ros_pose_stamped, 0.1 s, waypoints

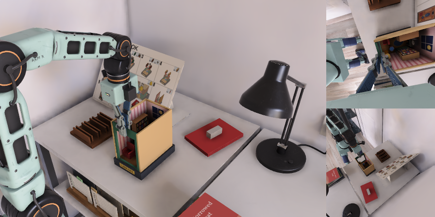R 362 135 182, 0 0 -100, 97 24 0, 5. Base. Camera -19 -599 817, 48 67 -57, 80 -60 -3
pose: {position: {x: 0.3618, y: 0.1348, z: 0.1819}, orientation: {x: -0.615, y: -0.789, z: -0.001, w: 0.002}}
gripper: {position: 0.0047}
base: {forward: 0.0000, left: 0.0000, turn_left: 0.000}

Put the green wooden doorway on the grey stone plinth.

pose: {position: {x: 0.3616, y: 0.1338, z: 0.1809}, orientation: {x: -0.614, y: -0.790, z: -0.002, w: 0.003}}
gripper: {position: 0.0387}
base: {forward: 0.0000, left: 0.0002, turn_left: 0.000}
